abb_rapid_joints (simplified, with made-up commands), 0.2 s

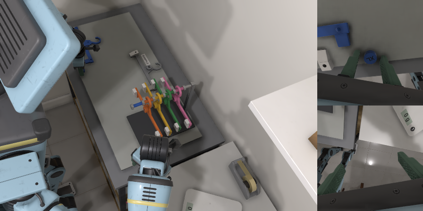R joints 91 64 -62 124 94 -106 34, 376 -301 1081, 0 1 -100, 43 -91 -1, 110. L joints 73 73 -92 114 65 -64 27, 344 384 807, 1 1 -100, -35 -94 -1, 42. Torso joints 487. Base. Camera 188 -583 2072, 28 43 -86, 90 -42 8
T_ROB_R: MoveAbsJ [91.2,63.9,-62.2,123.6,93.9,-105.9,33.8], v10, fine, tool0;
T_ROB_R: g_MoveTo 110.0;
T_ROB_L: MoveAbsJ [72.5,72.9,-92.3,113.9,65.1,-64.1,26.9], v10, fine, tool0;
T_ROB_L: g_MoveTo 42.1;
Set_torso [486.5];
Set_base [0.0,0.0,0.0];

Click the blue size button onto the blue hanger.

T_ROB_L: g_MoveTo 5.5;
Set_base [0.0,0.1,0.0];
